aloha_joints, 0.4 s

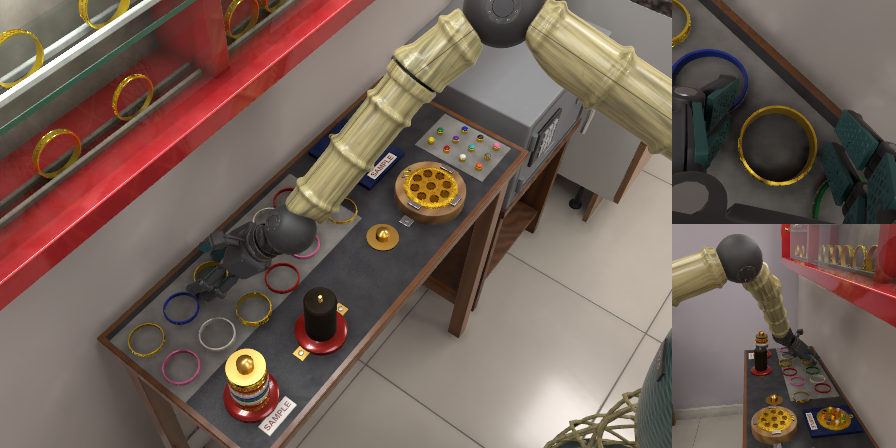R joints 113 13 36 90 46 28 104, 958 -24 30, 70 15 -70, 22 -98 1, 80. Torso joints 596. Base. Camera 480 608 1193, 20 -56 -80, -94 -34 0
[1.970, 0.236, 0.622, 1.572, 0.798, 0.495, 1.812, 0.71, 0.596, 0.000, 0.000, 0.000]

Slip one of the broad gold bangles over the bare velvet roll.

[1.970, 0.235, 0.622, 1.572, 0.798, 0.494, 1.812, 0.56, 0.595, 0.000, 0.000, 0.000]
